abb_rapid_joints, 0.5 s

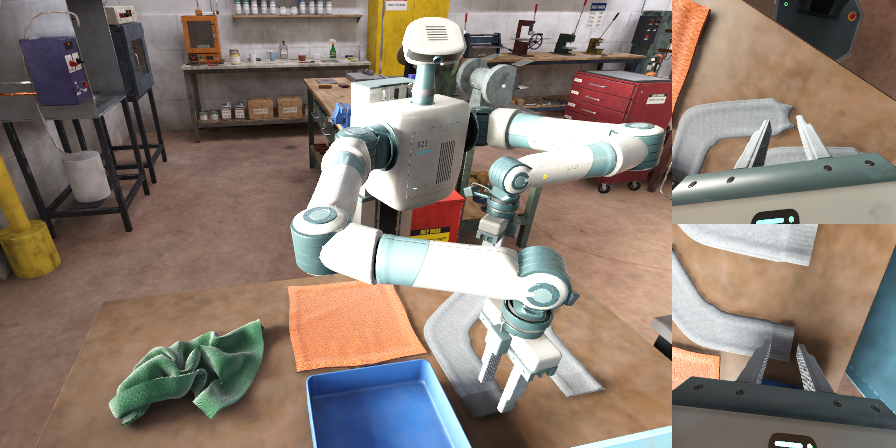R joints 87 45 -83 86 -89 96 -33, 659 -324 906, -7 3 -100, 96 -28 -7, 48. L joints 97 8 -95 120 91 -80 -50, 419 -73 911, 2 -7 -100, -33 94 -7, 48. Torso joints 643. Base. Camera 913 -808 1499, -75 45 -49, 52 86 0
T_ROB_R: MoveAbsJ [86.7,45.3,-83.2,85.8,-89.2,96.2,-32.9], vmax, fine, tool0;
T_ROB_R: g_MoveTo 48.0;
T_ROB_L: MoveAbsJ [96.7,8.5,-94.6,119.6,91.3,-80.4,-49.9], vmax, fine, tool0;
T_ROB_L: g_MoveTo 47.9;
Set_torso [643.3];
Set_base [0.0,0.0,0.0];

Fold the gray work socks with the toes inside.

T_ROB_R: MoveAbsJ [83.7,45.3,-83.9,85.8,-91.1,93.2,-33.3], vmax, fine, tool0;
T_ROB_L: MoveAbsJ [92.9,8.3,-97.9,119.7,85.9,-78.8,-49.1], vmax, fine, tool0;
